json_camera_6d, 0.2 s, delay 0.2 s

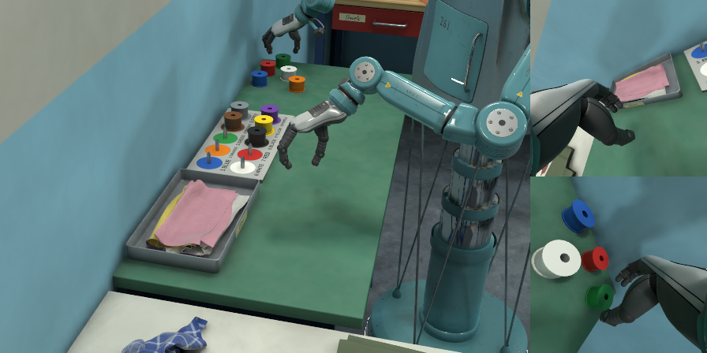R 56 -402 2445, -1 59 81, -100 -4 2, 64, tips 15 7 125, 21 87 126, 4 87 125. L 76 -35 1621, -15 88 44, 93 -3 37, 50, tips 15 -15 124, 21 -79 125, 4 -79 125. Base. Camera 917, 2 -87 -49
{"right": {"position": [0.056, -0.402, 2.445], "rotation": [-0.042, 0.806, -0.590, -0.999, -0.039, 0.017], "gripper": 0.064, "thumb": [0.015, 0.007, 0.125], "index": [0.021, 0.087, 0.126], "middle": [0.004, 0.087, 0.125]}, "left": {"position": [0.076, -0.035, 1.621], "rotation": [-0.338, -0.467, 0.817, 0.930, -0.032, 0.366], "gripper": 0.050, "thumb": [0.015, -0.015, 0.124], "index": [0.021, -0.079, 0.125], "middle": [0.004, -0.079, 0.125]}, "base": [0.000, 0.000, 0.000]}

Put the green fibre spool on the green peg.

{"right": {"position": [0.055, -0.375, 2.460], "rotation": [-0.042, 0.808, -0.588, -0.999, -0.040, 0.016], "gripper": 0.064, "thumb": [0.015, 0.007, 0.125], "index": [0.021, 0.086, 0.126], "middle": [0.004, 0.086, 0.125]}, "left": {"position": [0.076, -0.035, 1.620], "rotation": [-0.338, -0.466, 0.818, 0.930, -0.032, 0.366], "gripper": 0.050, "thumb": [0.015, -0.014, 0.124], "index": [0.021, -0.079, 0.125], "middle": [0.004, -0.079, 0.125]}, "base": [0.000, 0.000, 0.000]}
